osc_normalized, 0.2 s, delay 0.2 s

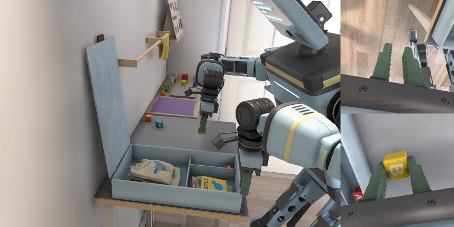R 379 -199 132, 11 -3 -99, -21 -98 0, 31. L 375 270 179, 0 0 -100, -27 -96 0, 18. Base. Camera 663 890 648, -13 -92 -38, -99 12 4

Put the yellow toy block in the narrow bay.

[-0.059, 0.239, -0.015, 0.011, -0.002, -0.025, 0.61, 0.000, 0.000, 0.000, 0.000, 0.000, 0.000, 0.67, 0.000, 0.000, 0.000]
